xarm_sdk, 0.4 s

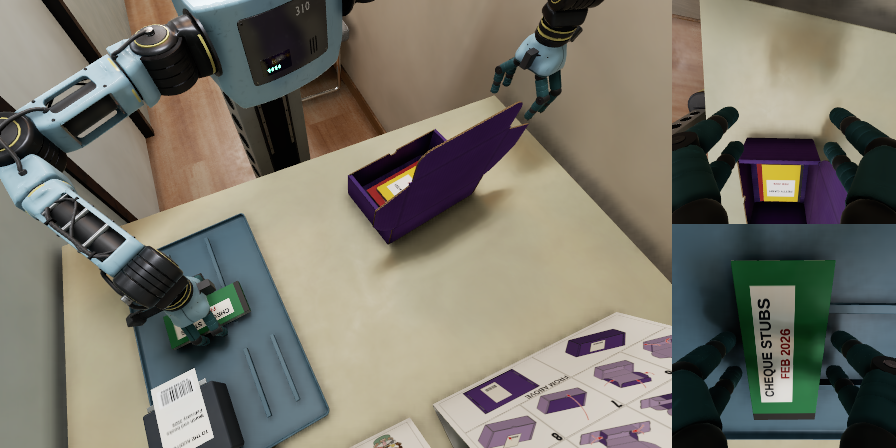R 413 -439 28, 0 0 -100, -99 16 0, 83, tips 19 -50 131, 19 49 131, -19 50 131, -19 -50 131. L 474 341 179, 0 1 -100, 100 -7 0, 80, tips 19 48 131, 19 -48 131, -19 -48 131, -19 48 131. Base. Camera 716 -313 706, -40 26 -88, 60 80 -3
right.set_servo_cartesian([412.6, -438.6, 28.3, 179.7, 0.0, -98.9])
right.set_gripper_position(634)
right.move_thumb(18.6, -50.0, 131.1)
right.move_index(18.6, 49.5, 130.8)
right.move_middle(-18.6, 49.6, 131.1)
right.move_ring(-18.6, -49.9, 131.1)
left.set_servo_cartesian([473.6, 341.5, 179.4, -179.8, -0.3, 85.7])
left.set_gripper_position(610)
left.move_thumb(18.6, 48.2, 131.3)
left.move_index(18.6, -48.2, 131.2)
left.move_middle(-18.6, -47.8, 131.5)
left.move_ring(-18.6, 47.6, 131.2)
base.move(0.0, 0.0, 0.0)

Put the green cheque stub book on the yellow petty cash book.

right.set_servo_cartesian([412.5, -438.7, 28.4, 179.7, 0.0, -99.0])
right.set_gripper_position(541)
right.move_thumb(18.6, -43.2, 131.1)
right.move_index(18.6, 41.9, 130.9)
right.move_middle(-18.6, 43.2, 131.0)
right.move_ring(-18.6, -43.9, 131.2)
left.set_servo_cartesian([473.5, 341.3, 179.5, -179.8, -0.2, 85.7])
left.move_thumb(18.6, 48.4, 130.5)
left.move_index(18.6, -48.1, 130.6)
left.move_middle(-18.6, -47.9, 131.7)
left.move_ring(-18.6, 48.0, 130.4)
